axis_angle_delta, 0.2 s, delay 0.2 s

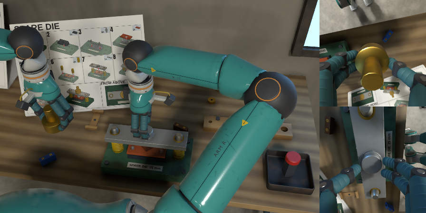R 403 -196 142, 0 0 -100, -98 22 0, 35, tips 0 -29 145, 12 24 146, -12 22 146. L 395 39 190, 0 0 -100, 41 91 0, 47, tips 0 32 146, 12 -32 147, -12 -31 147. Base. Camera -231 -252 844, 71 1 -70, -1 -100 -3

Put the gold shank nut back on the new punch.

right position: -0.4 -4.0 4.5; rotation: 0.00 -0.01 -1.00 12.6; gripper: 6.0; thumb: 0.0 -1.0 0.0; index: 0.0 1.3 0.0; middle: 0.0 1.6 0.0
left position: 0.0 -2.0 0.2; rotation: -0.64 -0.76 0.06 0.3; gripper: 3.2; thumb: 0.0 -2.4 -0.7; index: 0.0 2.0 -0.5; middle: 0.0 1.8 -0.4
base: 0.0 0.0 0.0
